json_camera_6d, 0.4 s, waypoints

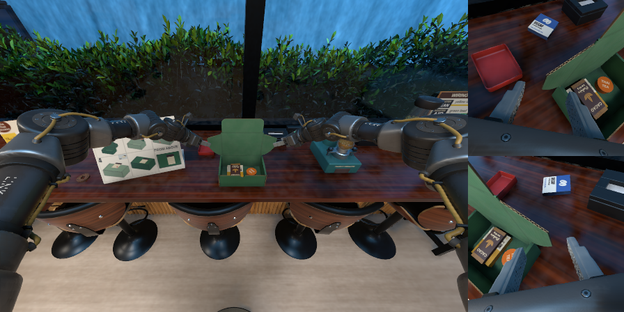R 234 -72 795, -50 15 85, 74 -43 51, 58. L -154 -72 795, 50 16 85, 74 43 -51, 59. Base. Head 0 40. Camera 651, 0 -77 -64
{"right": {"position": [0.234, -0.072, 0.795], "rotation": [-0.449, -0.888, -0.102, 0.744, -0.434, 0.509], "gripper": 0.058}, "left": {"position": [-0.154, -0.072, 0.795], "rotation": [0.450, -0.888, -0.099, 0.742, 0.433, -0.511], "gripper": 0.059}, "base": [0.000, 0.000, 0.000], "head": [0.000, 0.699]}

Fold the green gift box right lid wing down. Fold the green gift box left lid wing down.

{"right": {"position": [0.221, -0.067, 0.811], "rotation": [-0.445, -0.890, -0.096, 0.744, -0.427, 0.514], "gripper": 0.058}, "left": {"position": [-0.138, -0.067, 0.811], "rotation": [0.450, -0.887, -0.100, 0.742, 0.434, -0.511], "gripper": 0.059}, "base": [0.000, 0.000, 0.000], "head": [0.000, 0.699]}
